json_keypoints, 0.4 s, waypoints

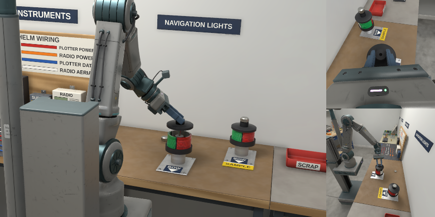R 472 -154 169, 19 -75 -64, -97 -24 -1, 31. Camera -878 -347 601, 94 18 -28, 20 -98 4
{"arm": {"points": [448.9, -64.2, 245.2, 496.5, -147.7, 169.0, 447.2, -160.0, 168.6]}}

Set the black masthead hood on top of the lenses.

{"arm": {"points": [449.0, -63.1, 240.8, 491.8, -147.8, 164.7, 452.2, -157.7, 164.4]}}
